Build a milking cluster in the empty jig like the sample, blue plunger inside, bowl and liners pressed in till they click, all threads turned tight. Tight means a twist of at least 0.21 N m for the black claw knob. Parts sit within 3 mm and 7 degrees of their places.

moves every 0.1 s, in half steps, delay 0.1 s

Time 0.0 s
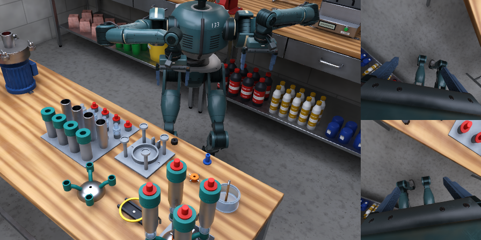C537 R499698571500600501400500496109e427654594 L586675572501600500400501497110e642633619

hold
B503501497
B510503489
B520507479
B530510469
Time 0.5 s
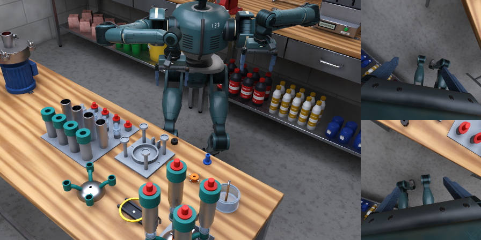C537 R498698569500600501400500499109e427654594 L585675568501600499400501499110e642633616

B539513459
B546515451
B553516444
B558517438
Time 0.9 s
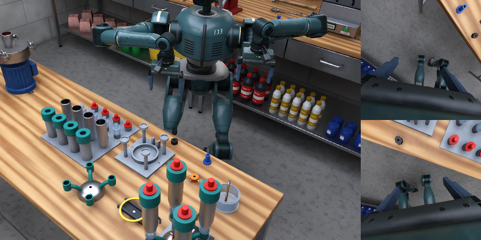C537 R491698556500600501401500512109e424654591 L577675544501600499401501512110e641633587

B562518434
B563519432
B564519432
B563518434
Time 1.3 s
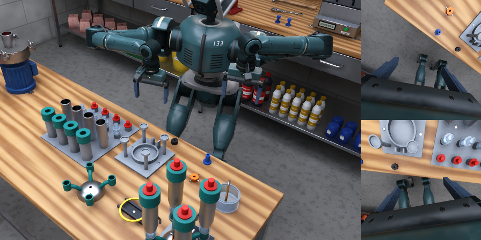C537 R474698537501600501406500534109e417654585 L555675505500600500406501534110e625633527

B560517437
B555517441
B550515446
B543513454
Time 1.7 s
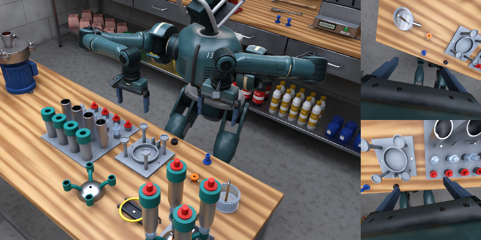C537 R458698524501600501414500551109e410654583 L532675478500600500414501551110e605633488

B534511463
B525509473
B515506483
B506502493
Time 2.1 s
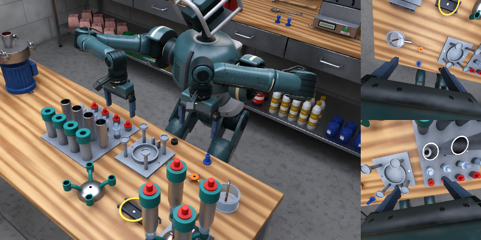C537 R449698519501600501419500558109e407654582 L519675467500600500419501558110e592633470

hold
hold
hold
hold
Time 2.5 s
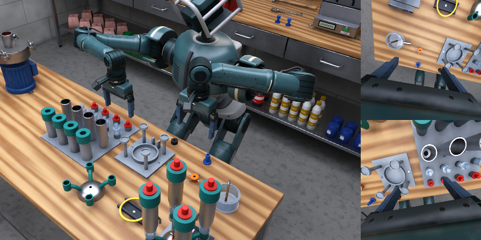C537 R449698520501600500419500558109e407654582 L518675467500600499419501558110e592633470

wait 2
R500492500e500492500 L500492500e500492500
R500478500e500478500 L500478500e500478500
R500464500e500464500 L500464500e500464500
R500454500e500458500 L500454500e500458500
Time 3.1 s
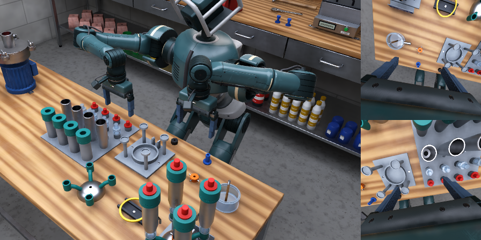C537 R449694520501600500419500558109e407649582 L518672467500600499419501558110e592628470

R500446500e502454499 L500446500e498454501
R500452500e500456500 L500452500e498456501
R500460500e500458500 L500460500e500458500
R500460500e500458500 L500460500e500458500
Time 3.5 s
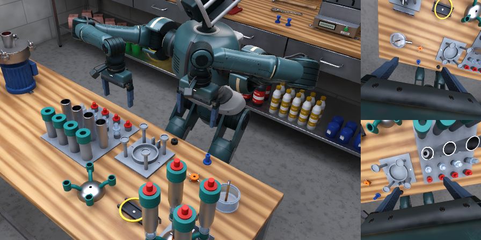C537 R449684520501600500419500558109e407642582 L518662467500600499419500558110e592621470

R500458500e500458500 L500458500e500458500
R500458500e500458500 L500458500e500458500
R500462500e500460500 L500460500e500460500
R500462500e500462500 L500462500e500462500
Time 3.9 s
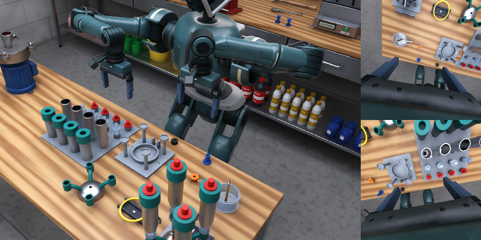C537 R449674520501600500419500558109e407630582 L518652467500600499419501558110e592609470

R500464500e500462500 L500464500e500462500
R500472500e498466501 L500472500e502464499
R500486500e498480501 Le502478499
R500498500 L500498500
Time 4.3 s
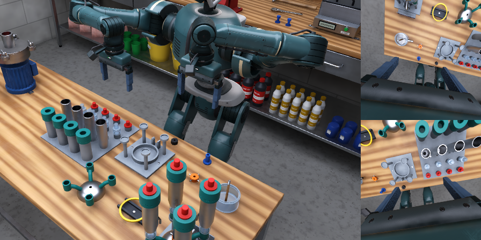C537 R449668520501600500419500558109e407624582 L518645467500600499419501558110e592603470

L500500500
hold
hold
R490484513
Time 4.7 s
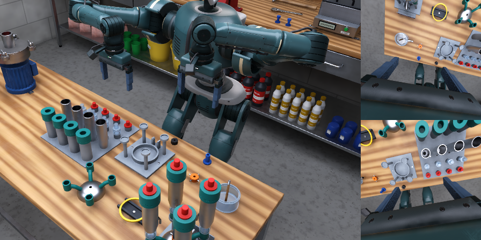C537 R449668520501600500419500558109e407624582 L518645467500600499419501558110e592602470

R477470529
R459466548
R447470565
R441474573
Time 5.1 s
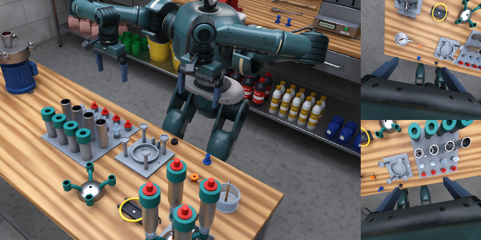C537 R443662527501600500419501558109e406623589 L518645467500600499419500558110e592602470

R439480574
R438486576e501508591
R438490576
R439494577
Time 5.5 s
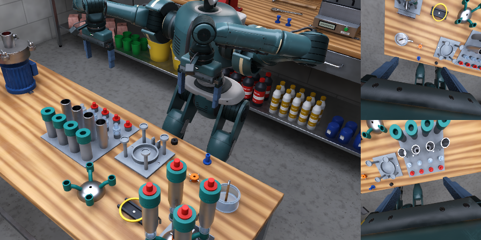C537 R427657546501600500419501558109e405626614 L518645467500600499419500558110e592602470

R441500573
R454510558
R469518538
R484514518
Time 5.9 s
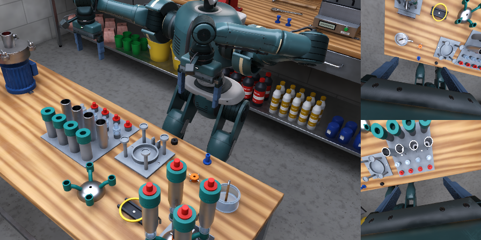C537 R418659558501600500419501558109e407630627 L518645467500600499419501558110e592602470

hold
hold
R500500500
L502500499500498500500
L509504492500490500500
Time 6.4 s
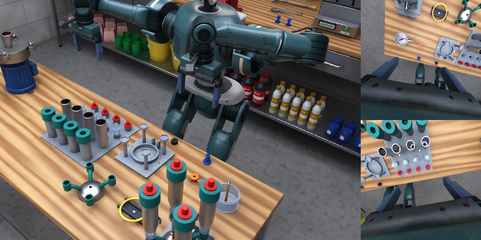C537 R416660559501600500419501558109e408632630 L518645467500600499419501558110e592602470

L520512487500482500500
L526530482500474500500
L531544478500468500500
L531552478500464500500
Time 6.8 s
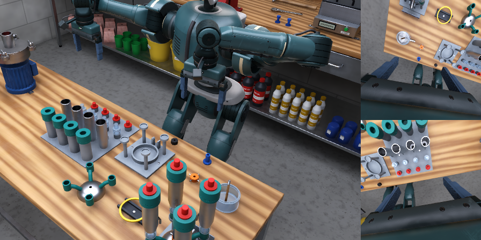C537 R416660559501600500419501558109e408632630 L522648464500600499412500547110e596605470

L531554478500464500500
L529554479500464500500
L529554479500464500500
L529554479500464500500e527522504
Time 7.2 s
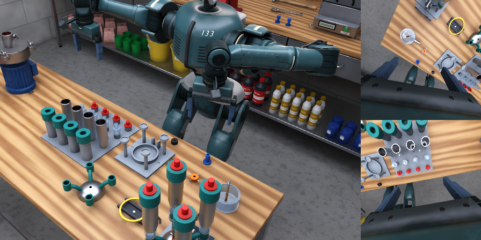C537 R416660559501600500419501558109e408632630 L530661459500600500402500518110e604613469

L528554480500466500500
L527554479500466500500
L527554479499464498500
L528556480499464498500
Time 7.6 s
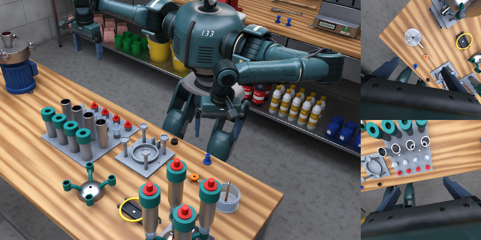C537 R416660559501600500419501558109e408632630 L536674454500600500400500491110e609618470

L526556482498464501500
L526556482500464500500
L525556483500466500500
L525558483500466500500
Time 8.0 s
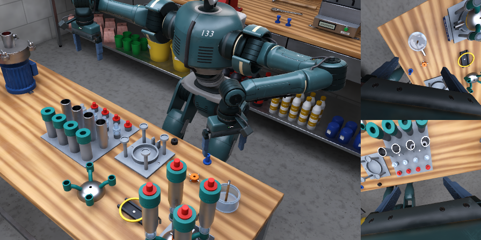C537 R416660559501600500419501558109e408632630 L541684451501600500405500468110e613623471

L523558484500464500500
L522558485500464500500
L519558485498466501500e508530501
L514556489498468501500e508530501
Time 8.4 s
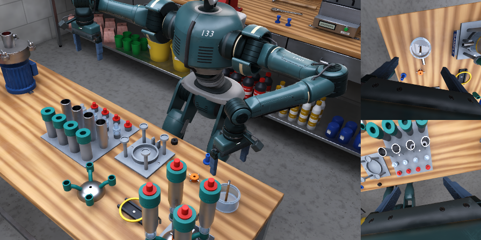C537 R416660559501600500419501558109e408632630 L546697447501600500417501444110e615628471

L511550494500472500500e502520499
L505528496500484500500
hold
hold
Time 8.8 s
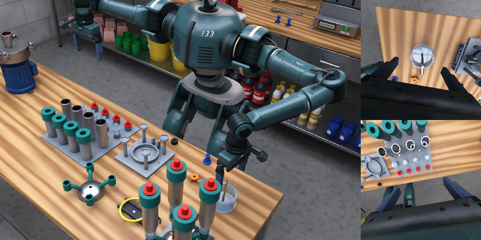C537 R416660559501600500419500558109e408632630 L548708445500600500430500428110e616632471

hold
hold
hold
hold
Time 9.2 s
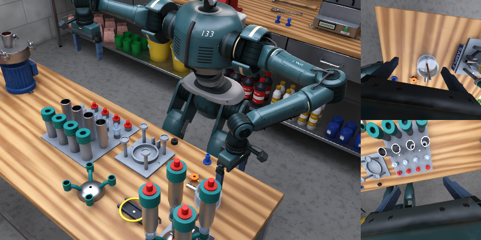C537 R416660559501600500419500558109e408632630 L548707445500600500430500428110e616632471

L484498503500494500500
L465498505500488500500
L447498504500482500500
L437500504500478500500
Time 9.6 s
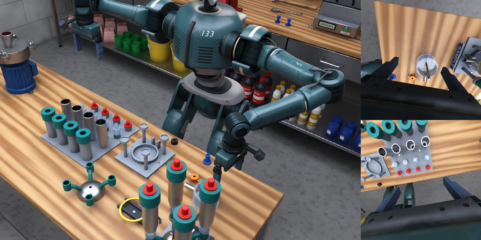C537 R416660559501600500419500558109e408632630 L543707446500600500435500424110e610631468

L444504504500480500500
L458506503500486500500
L480504503
L494500502501498502500
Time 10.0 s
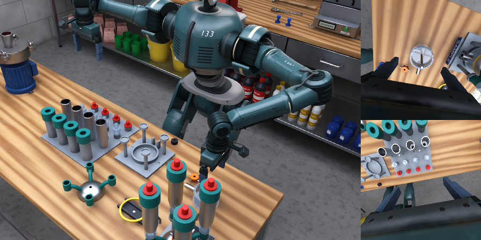C537 R416660559501600500419500558109e408632630 L533708447501600500444500417110e602630464

hold
L500500500500500500500
L500504500
L499520498
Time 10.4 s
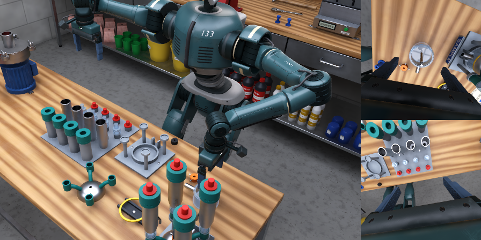C537 R416660559501600500419500558109e408632630 L532708447500600500445500416110e601630464

L496538498
L496552501
L496558501
L497562500e481514492
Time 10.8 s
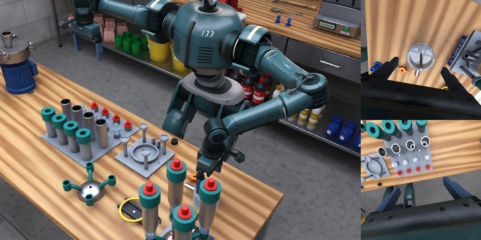C537 R416660559501600500419500558109e408632630 L532717447501600500445500416110e598634462

L497560500
L498550501
L500536503
L500520500
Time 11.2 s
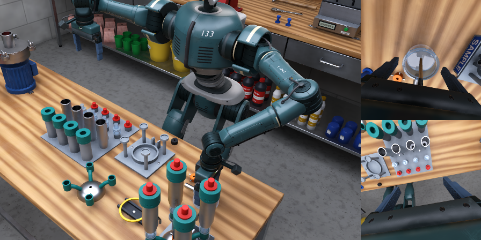C537 R416660559501600500419500558109e408632630 L531729447501600500445500416110e594637461

hold
hold
L500498500500500500460
L502498499500500500460
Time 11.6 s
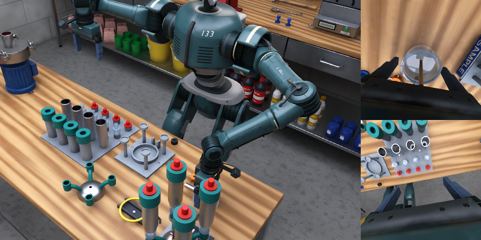C537 R416660559501600500419500558109e408632630 L531730447500600500445500416109e594638461

L500500500500500500460
L500500500500500500460
L500500500500500500460
L500500500500500500490
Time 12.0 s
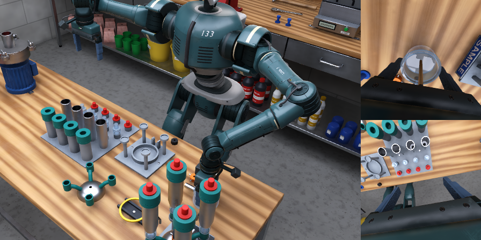C537 R416660559501600500419500558109e408632630 L531730447500600500445500416091e594638461

L500500500500500500490
L500500500500500500490
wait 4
L495478507500510500500
L489456512500520500500
L476444522500528500500
L464446532500534500500
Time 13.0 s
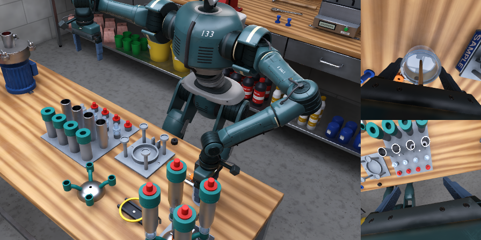C537 R416660559501600500419500558109e408632630 L530726448500600500439500421091e595636461

L457450539500536500500
L456454541500536500500
L454458542500536500500
L453462543501538502500e458474495
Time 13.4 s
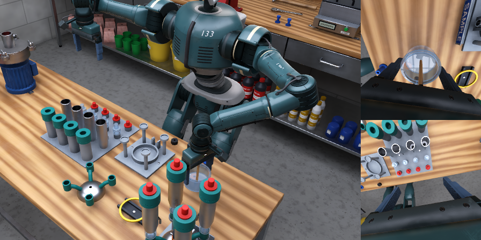C537 R416660559501600500419500558109e408632630 L520713457500600499418500442091e588630460

L453464543500538500500e458478495
L452464546500536500500e453484496
L451466547500536500500e452484498
L449466546500536500500e449480500
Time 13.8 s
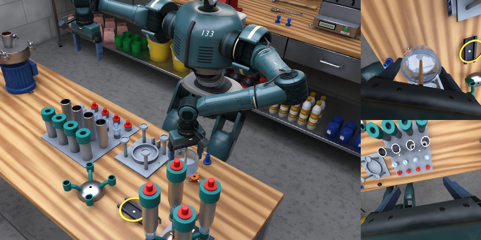C537 R416660559501600500419500558109e408632630 L509705467500600499405500468091e578626459

L449468546500536500500e446482503
L451470547500536500500e447484504
L449474548501536502500e445488505
L448476547501538502500e442490508
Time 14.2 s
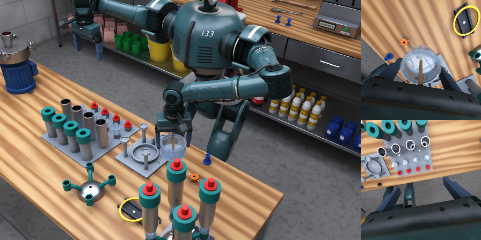C537 R416660559501600500419500558109e408632630 L498699477501600499400500495091e566622460

L446478548500538500500e439492510
L448482550500536500500e439492513
L448488550500536500500
L448494550500536500500
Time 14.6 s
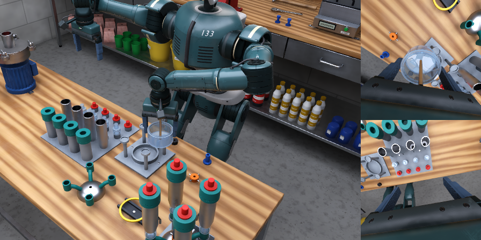C537 R416660559501600500419500558109e408632630 L488695486501600499402501520091e556621462

L448510550501536502500
L451526544501536502500
L465546530500536500500
L479562519500534500500
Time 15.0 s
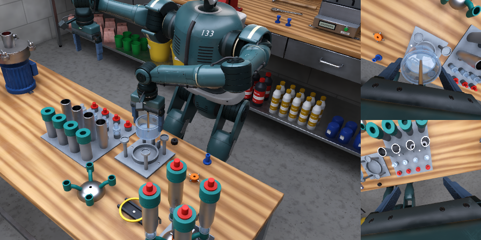C537 R416660559501600500419500558109e408632630 L476698498500600499413501549091e540625467

L492568509500522503500
L497568503
L500564500500500500500
L500554500e487524506
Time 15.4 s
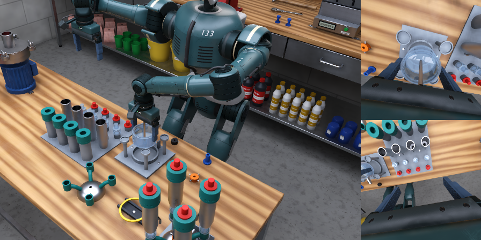C537 R416660559501600500419500558109e408632630 L474713499500600499420500561091e536634467

L500532500
hold
hold
hold
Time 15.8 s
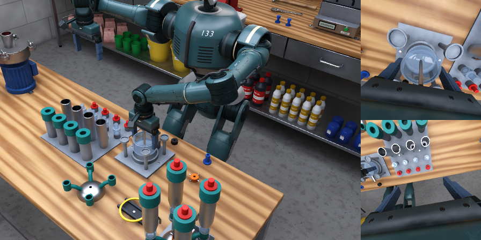C537 R416660559501600500419500558109e408632630 L474719499500600499420501560091e535636468

L502506499
L502514499
L500516497502502499500
L500516497
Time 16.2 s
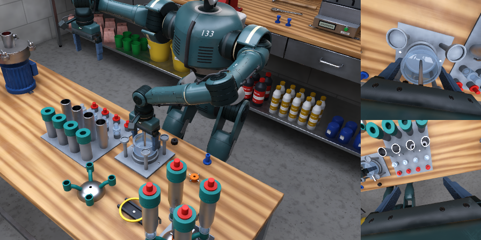C537 R416660559501600500419500558109e408632630 L474722499500600499421501561091e535637468

L502516499
L501518502
L500520500
L500522500
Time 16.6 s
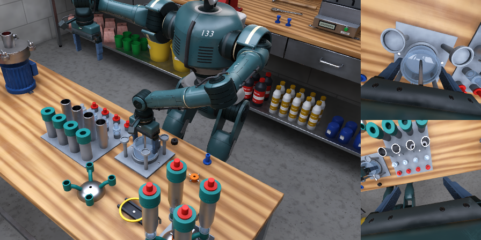C537 R416660559501600500419500558109e408632630 L474726499501600500421501561091e535640468

L500516500
hold
L500504500500500500500
hold
hold
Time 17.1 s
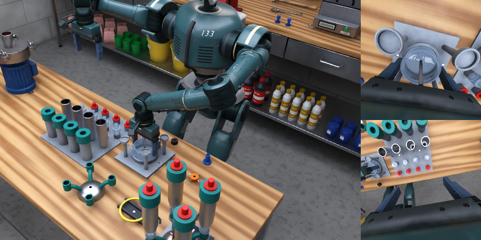C537 R416660559501600500419500558109e408632630 L474727499500600499421501561091e534641468

L500510500
L501518502
L501528502
L501534502
L503534500
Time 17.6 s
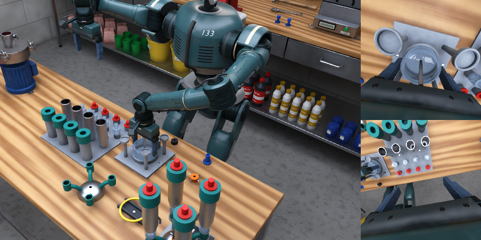C537 R417660560501600500419500558109e408632630 L474728499500600498421501561091e534641469

hold
L503524500
L503512500
L503504500
